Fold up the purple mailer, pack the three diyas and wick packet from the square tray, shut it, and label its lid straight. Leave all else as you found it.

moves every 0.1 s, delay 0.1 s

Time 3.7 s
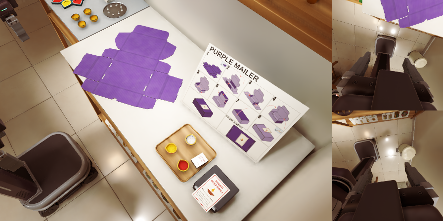C560 R405635298501600499567499426094e357542329 L371645415500600501567501425094e318549407

B558470488
B557470487
B554472488
B549475490
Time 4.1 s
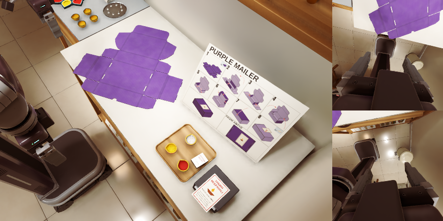C560 R430635301500600499564499423094e382542334 L399646419499600501564501423094e345548413

B540480492
B530484493
B519490496
hold
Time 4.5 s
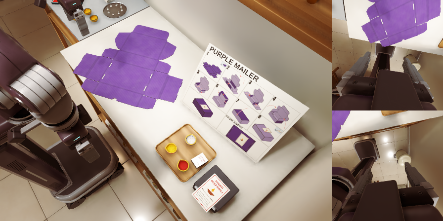C560 R446635303500600499562499422094e396542336 L418646422499600501562501422094e361548416

hold
hold
hold
hold
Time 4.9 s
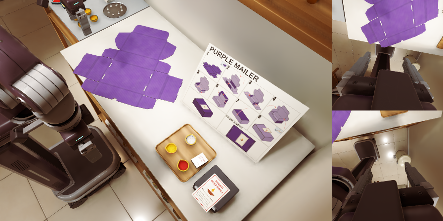C560 R445635303501600499562499422094e396542336 L418645422500600501562501422094e361548416

hold
hold
hold
R503510518500498500496 L497510505500497500495
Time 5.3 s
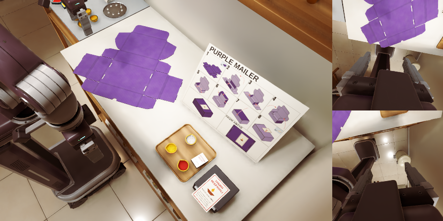C560 R446635303500600499562499422094e397542336 L419646422499600501562501422094e361548416

R509521535500495500492 L497521510500495500491
R514527543500494500500 L498526513500493500500
R514527544500494500495 L499526513500493500495
R513526543500494499500 L498526512500493500500
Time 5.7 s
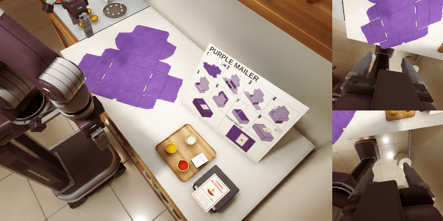C560 R451644317500600499567499426081e402543336 L418654425499600501568501427080e367551419

R512526542501494499496 L497526512500494499495
R512526542501494499500 L497525512500494499500
R513526542501494499496 L498525511500493499496
R513527543501494499500 L498526512500493500500
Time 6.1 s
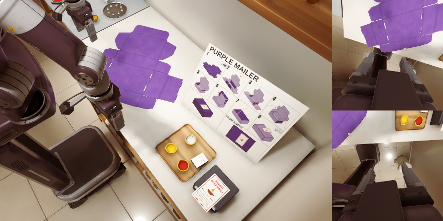C560 R456656334500600498573499432073e413546339 L417665430499600500574501433071e373556422

R513527543501494499496 L498525512501493500495
R513526543502494499500 L498525512501494499500
R513526542502494499495 L497525511500494499495
R513526542501494499500 L497525511500493499500
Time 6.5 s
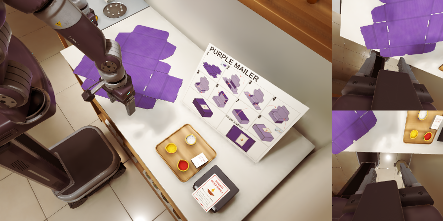C560 R462668352500600499579499439064e427552348 L417677435499600500581501441061e380562426

R513526542501494500496 L497525512500493499496
R513526543501494499500 L497525512500494499500
R513526542501494499496 L497525511501494500495
R513526542502493499500 L498525511501493500500
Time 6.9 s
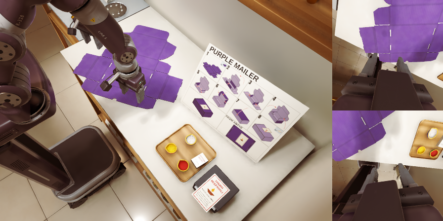C560 R468679370500600498584499446056e438562360 L416688440500600500586500449052e385569431

R513527542502494499496 L498525511500493499495
R513527543501494499500 L497525511500493499500
R513526543501494500495 L497524511500494500496
R513526543501494500500 L497525511500494500500
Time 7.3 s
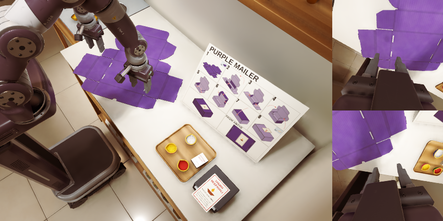C560 R473691387500600499589500454047e444574373 L415699444500600500591500458043e390577436

R514527543501494499496 L498526510501494499497
R514527542501494499500 L499526509501495499500
R513527541502494499497 L498526507500496499500
R512531537502494499500 L498527504
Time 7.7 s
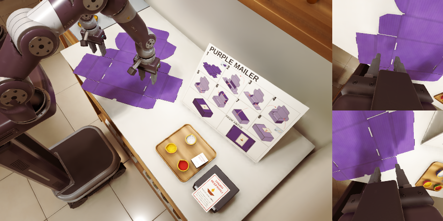C560 R479702405499600499592500461040e448589384 L415710448500600500594500465040e394587440

R510537531501495499500 L499527502
R505544519 L500527501
R502546508 L499526500
R500535502 L499522499
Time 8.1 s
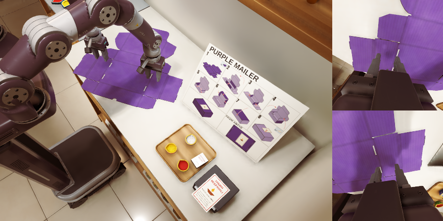C560 R482719416499600499594500466040e450608390 L415723449500600499594500466040e398598443

R500522500 L499516499501500500500
R500512500 L499511499
R500508500 L499508500
R499506500 L500505500
